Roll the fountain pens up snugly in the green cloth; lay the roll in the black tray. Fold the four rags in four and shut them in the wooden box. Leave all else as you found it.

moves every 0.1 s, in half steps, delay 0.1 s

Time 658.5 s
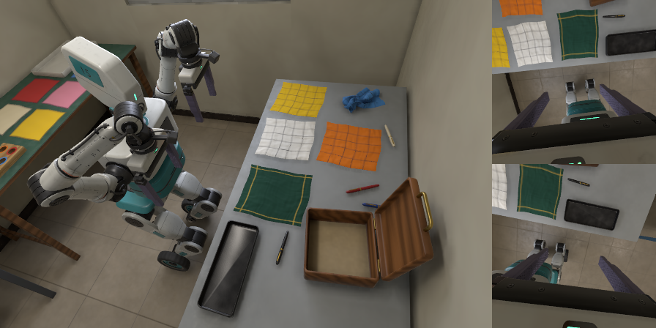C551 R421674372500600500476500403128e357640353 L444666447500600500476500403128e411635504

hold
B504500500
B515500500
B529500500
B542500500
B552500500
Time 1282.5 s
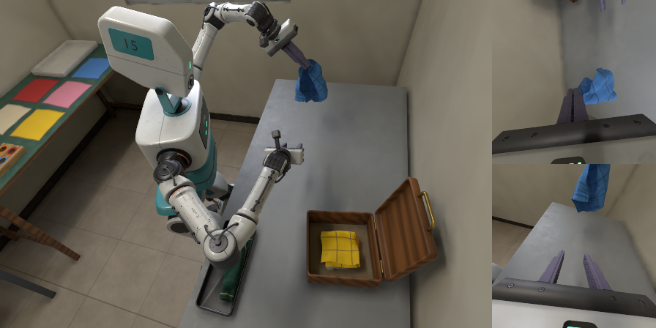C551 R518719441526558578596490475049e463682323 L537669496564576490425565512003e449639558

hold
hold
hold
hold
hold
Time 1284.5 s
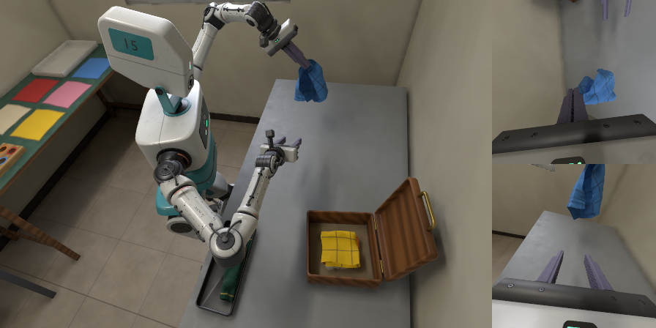C551 R517720451537547580593489464053e467685326 L537669496564576490425565512003e449639558

R499502545518514492500
R501502543516514491500
R500502541516516491503e510582539
R500502541518516492500
R499500543518514492504
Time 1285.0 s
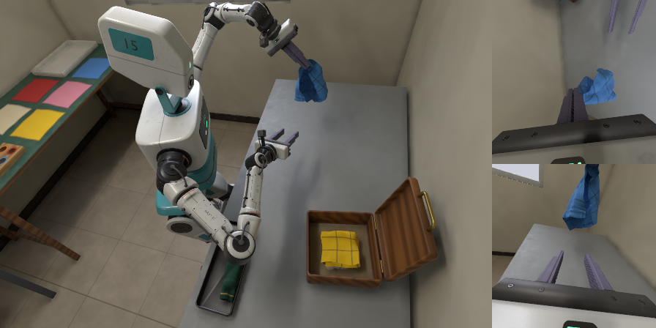C551 R516721463550531581586489450053e471705334 L537669496564576490424565512003e449639558

R499502543516514491500 L500498500
R500502541516514491500
R500502541516516491500
R498504540516516491500
R496502540516514491500
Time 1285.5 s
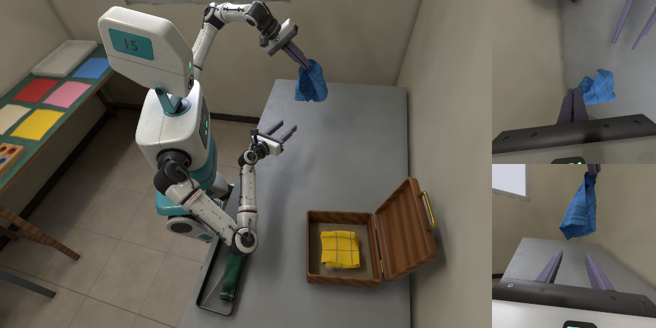C551 R516722474563514577578493438057e468729350 L537669496564576490424565512003e449639558

R498502538516514491503
R498502536516514491500
R497502532514512493500e464544556
R496502528511508494500e472532545
R497502522509506494500e474526537
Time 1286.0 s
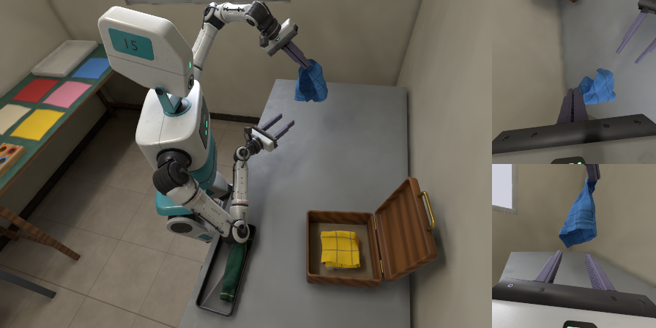C551 R515722485573498569569498427060e458746367 L537669496564576490425565512003e449639558

R499500516507506495500e479520530
R498500512505504497500e485512523
R498502508e491506512
Re497500503
hold
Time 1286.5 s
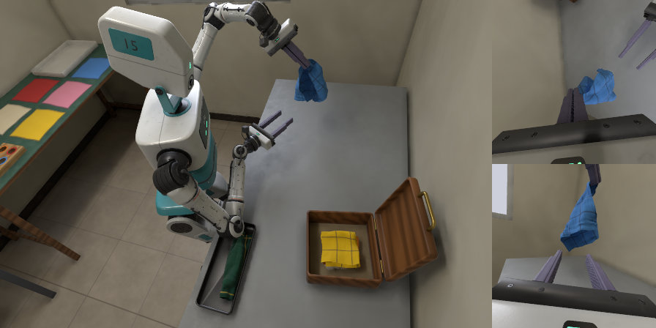C551 R514723489575492565565500424060e453751374 L537669496564576490425565512003e449639558

hold
hold
R500490500e502492500 L500492500e498492500
R500476500e502476500 L500476500e498476500
R500460500e502462500 L498460500e500462500
R498450500e503456503 L498450500e500456498
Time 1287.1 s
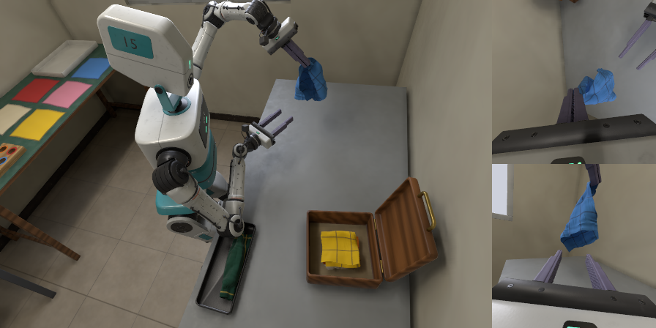C551 R515720489575492565565500424060e453748374 L537667496564576490425565512003e449637558

R500450500e503456503 L500450500e500456498
R500456500e502458502 L500456500e500458498
R500460500e500460500 L500460500e500460500
R500462500e500460500 L500462500e500462500
R500462500e500460500 L500464500e500462500
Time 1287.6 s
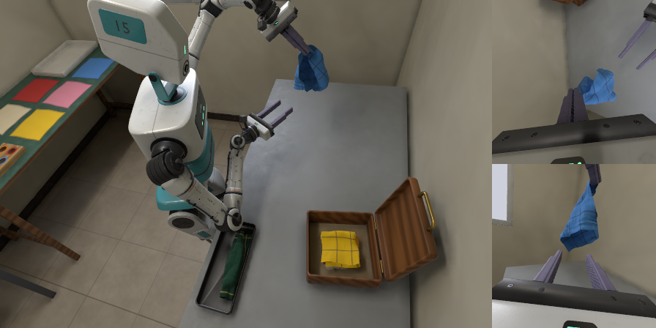C551 R514707489575492565565500424060e453737375 L537654496564576490424565512003e449625558

R500466500e496462499 L500468500e500462502
R500478500e492468498 L500478500e499468504
Re494484499
hold
hold
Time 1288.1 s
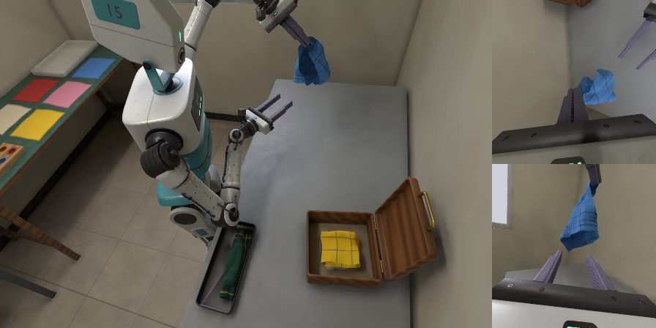C551 R514700489575492565565500424060e452728374 L537647495564576490425565512003e449617558

hold
hold
L500498500
hold
hold
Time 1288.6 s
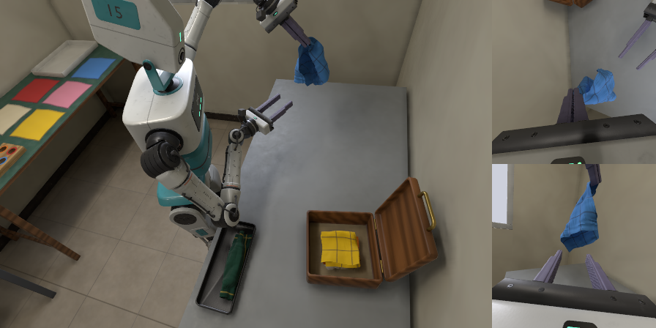C551 R514700489575492565565500424060e453728374 L537647496564576490425565512003e449617558

hold
hold
hold
hold
Re506498499
Re530482492
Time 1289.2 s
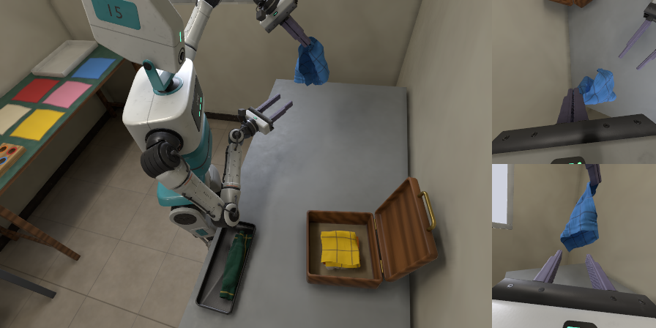C551 R514700489575492565565500424060e453728374 L537647496564576490425565512003e449617558

Re554464485
Re567452484
Re568446488
Re565442493
Re560440498
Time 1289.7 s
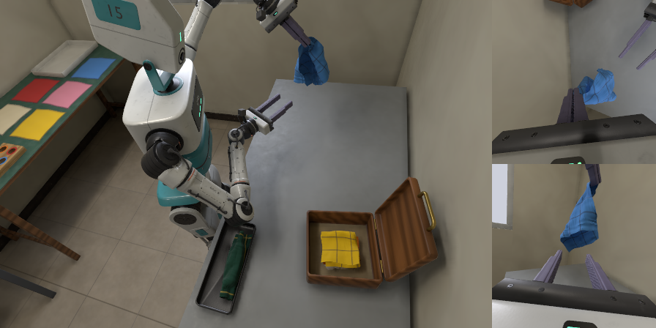C551 R514700489575492565565500424060e466719371 L537647496564576490425565512003e449617558

R500500500e559436502
Re556432508
Re552430513
Re549426519
Re544426524
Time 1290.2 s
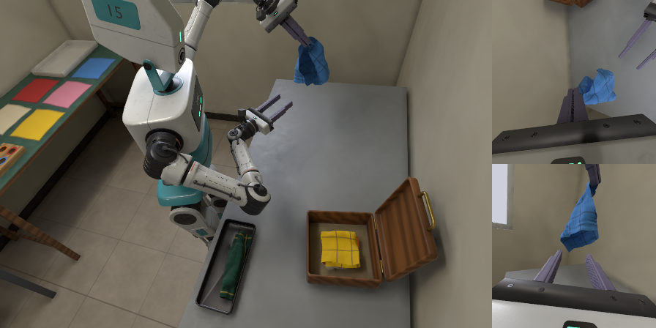C551 R514700489575492565565500424060e482701372 L537647496564576490425565512003e449617558

Re537428528
Re534424534
Re529424537
Re515454526
hold
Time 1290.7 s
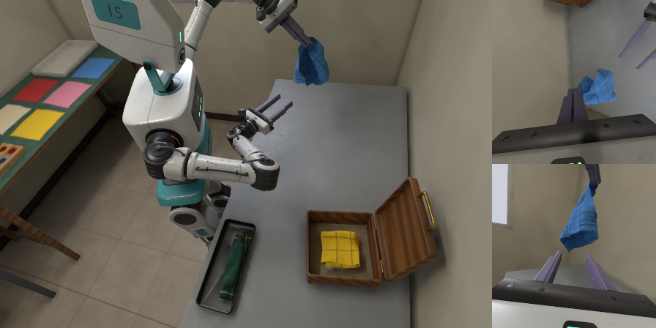C551 R514700489575492565566500424060e492680380 L537647496564576490424565512003e449617558

hold
R500500500
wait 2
L500500500500502500500
L498500502500504500500
L498500502500508500500
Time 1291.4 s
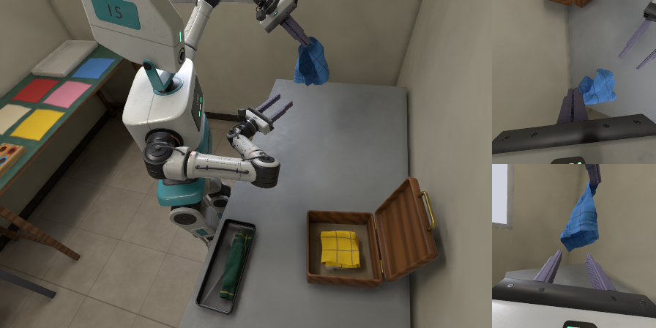C551 R514700489575492565565500424060e492678381 L537647496564576490425565512003e449617559

L498500502500508500500
L495500503500510500500
L495500503500512500500
L495500503500514500500
L493500503500514500500
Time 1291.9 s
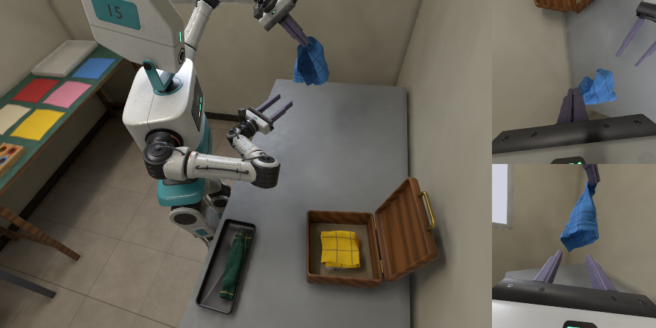C551 R514700489575492565565500424060e492678381 L536647496563576484426565518003e448619561

L493500503500516500500
L491500502500518500500
L491500504500520500500
L491500504500520500500
L493500505500520500500
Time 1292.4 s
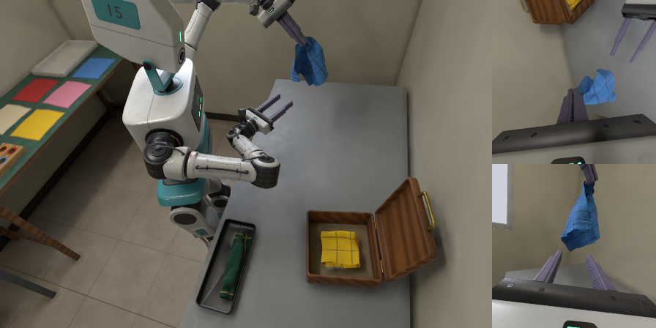C551 R514700489575492565565500424060e492678381 L534647497559576474430565530003e446624565

L491500504500520500500
L491500504502520500500
L491500504500520500500
L491500504500520500500
L491500504500520500500e494506507
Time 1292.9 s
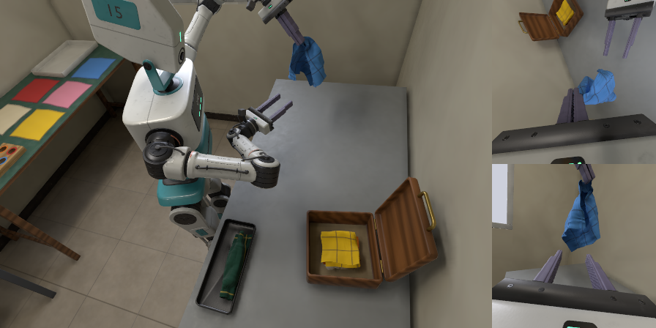C551 R514700489575492565565500424060e492678381 L531646498553576463437565543003e445628568

L489500504500520500500
L489500506500520500500
L491500506500522500500
L491500504500522500500
L489500504500520500500
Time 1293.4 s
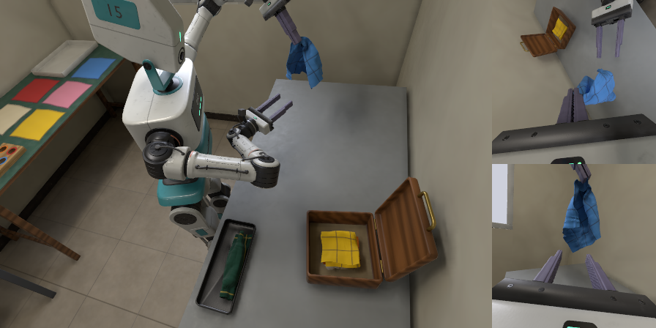C551 R514700489575492565565500424060e492678381 L529647499545576453447565554003e444631570

L489500506500520500500
L491500506500520500500
L491500506500520500500
L489500504502520500500
L489500504502520500500
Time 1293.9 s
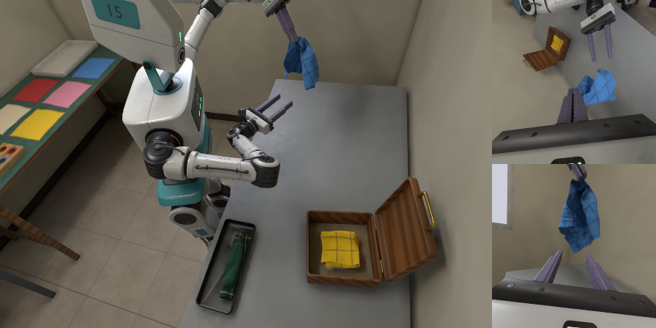C551 R514700489575492565565500424060e492678381 L526647501535576446458565563002e446633570

L489500506500520500500
L491500506500520500500
L491500506500520500500
L491502506500518500500e503498497
L491500504500516500500
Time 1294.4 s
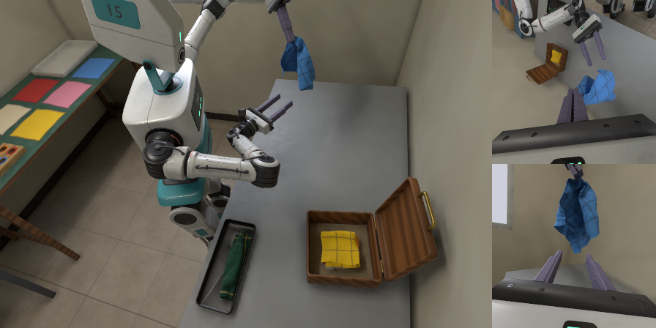C551 R514700489575492565565500424060e492678381 L523647502524576440471565571002e448634569

L491498504500516500500
L493500505500514500500
L495500503500512500500
L495500503500510500500
L495500503500508500500
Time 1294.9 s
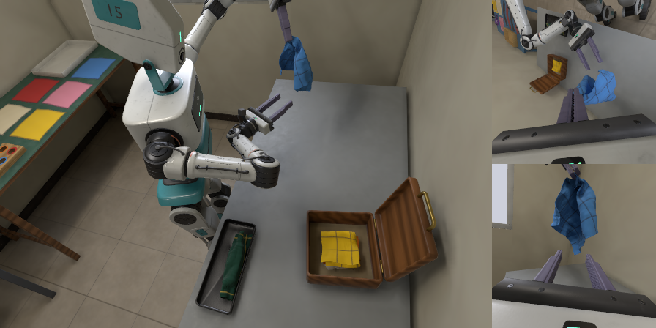C551 R514700489575492565565500424060e492678381 L521647504516576437481565574002e450634568

L495500503500506500500
L498500502500504500500
hold
hold
hold
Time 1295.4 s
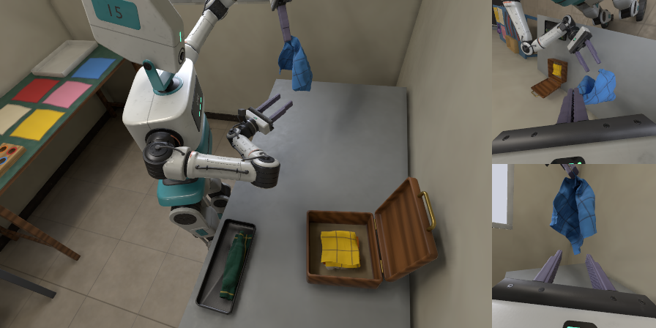C551 R514700489575492565565500424060e492678381 L520647504513576436485565575002e451634568

hold
hold
hold
hold
hold
hold
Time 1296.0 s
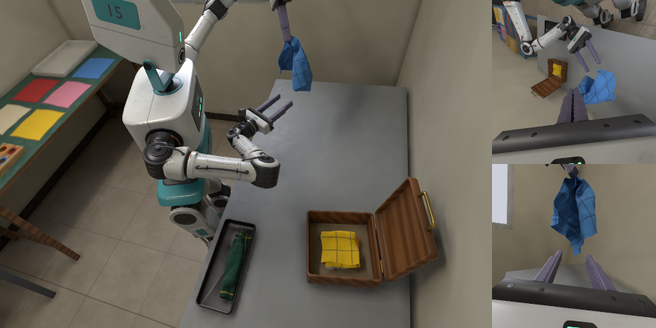C551 R514700489575492565565500424060e492678381 L520647504513576436484565575002e451634568

hold
hold
hold
hold
hold
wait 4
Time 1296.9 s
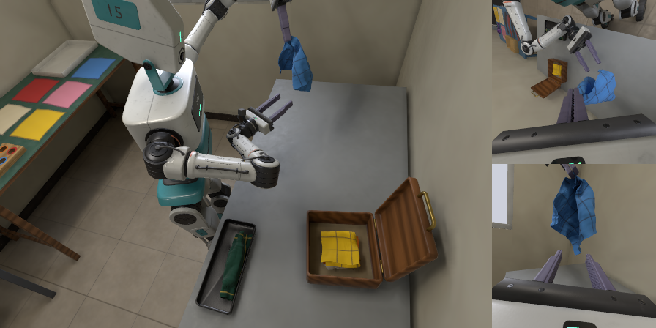C551 R514700489575492565565500424060e492678381 L520647504513576436484565575002e451634568

hold
hold
hold
hold
hold
